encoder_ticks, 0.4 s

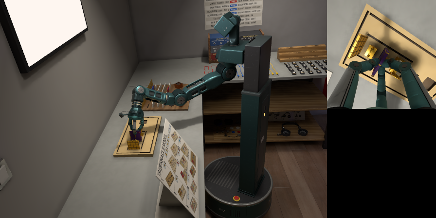R joints -51 66 54 40 -90 119, 426 545 92, 8 19 -98, 50 -86 -13, 3, tips 0 -14 153, 7 4 149, -7 4 152. Torso joints 484. Base. Camera -585 1521 992, 54 -69 -48, -82 -57 -11
1473,2794,2666,2502,1020,3396,3,0,-14,153,7,4,149,-7,4,152,484,0,0,2048

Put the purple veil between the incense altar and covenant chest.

1470,2786,2662,2493,1029,3388,0,0,-5,148,2,1,146,3,-2,145,484,0,0,2048
